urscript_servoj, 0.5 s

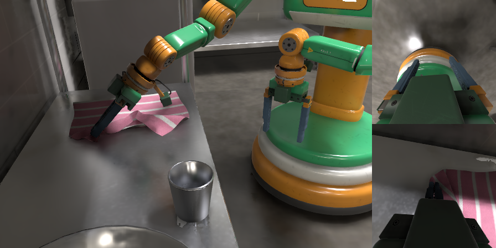R joints 47 15 -20 42 -10 -56 54, 563 -340 330, 53 -45 -72, -65 -76 1, 2. L joints 37 1 -83 96 37 -98 88, 225 -40 265, 0 0 -100, 0 -100 0, 80. Torso joints 299. Camera 901 220 682, -66 -57 -49, -63 77 -4
servoj([0.8289, 0.2646, -0.3520, 0.7351, -0.1686, -0.9796, 0.9361]) # right
rq_move(248) # right
servoj([0.6427, 0.0089, -1.4554, 1.6725, 0.6473, -1.7151, 1.5340]) # left
rq_move(0) # left
set_torso([0.299])

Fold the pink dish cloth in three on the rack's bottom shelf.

servoj([0.7312, 0.3948, -0.3067, 1.0290, -0.1535, -1.1578, 0.9503]) # right
rq_move(246) # right
servoj([0.6422, 0.0097, -1.4562, 1.6745, 0.6460, -1.7153, 1.5353]) # left
